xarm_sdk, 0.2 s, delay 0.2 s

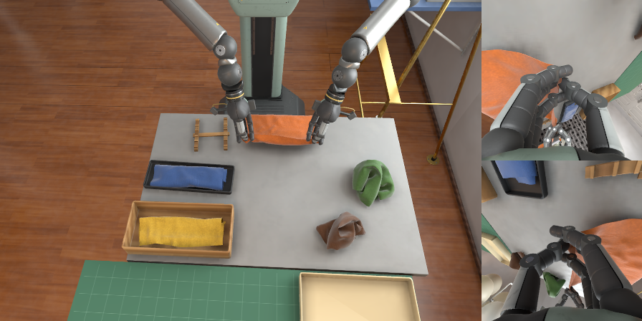R 687 -48 874, 41 20 -89, -91 0 -42, 0, tips 0 3 142, 23 -7 143, 0 15 150, -23 -4 143. L 683 193 870, 41 -29 -86, 90 0 43, 0, tips 0 4 144, 23 6 143, 0 -9 150, -23 6 143. Base. Camera 1421 11 1870, -54 -6 -84, -5 100 -4
right.set_servo_cartesian([686.8, -48.2, 874.4, -154.8, 10.8, -85.2])
right.set_gripper_position(0)
right.move_thumb(0.0, 3.0, 142.0)
right.move_index(23.0, -7.4, 142.8)
right.move_middle(0.0, 15.2, 149.5)
right.move_ring(-23.0, -4.5, 143.2)
left.set_servo_cartesian([682.5, 192.5, 870.5, 153.3, 15.2, 82.4])
left.set_gripper_position(0)
left.move_thumb(0.0, 3.8, 144.0)
left.move_index(23.0, 5.9, 142.7)
left.move_middle(0.0, -9.4, 149.9)
left.move_ring(-23.0, 6.4, 143.0)
base.move(0.0, 0.0, 0.0)

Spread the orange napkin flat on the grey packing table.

right.set_servo_cartesian([666.9, -47.5, 857.5, -151.4, 10.4, -84.5])
right.move_thumb(0.0, 12.6, 136.0)
right.move_index(23.0, -7.6, 142.7)
right.move_middle(0.0, -3.0, 142.7)
right.move_ring(-23.0, -4.6, 142.6)
left.set_servo_cartesian([662.3, 192.5, 853.0, 149.7, 14.8, 81.5])
left.move_thumb(0.0, -8.7, 136.6)
left.move_index(23.0, 5.3, 142.5)
left.move_middle(0.0, 9.0, 142.4)
left.move_ring(-23.0, 6.0, 142.6)
base.move(0.3, -0.1, 0.0)
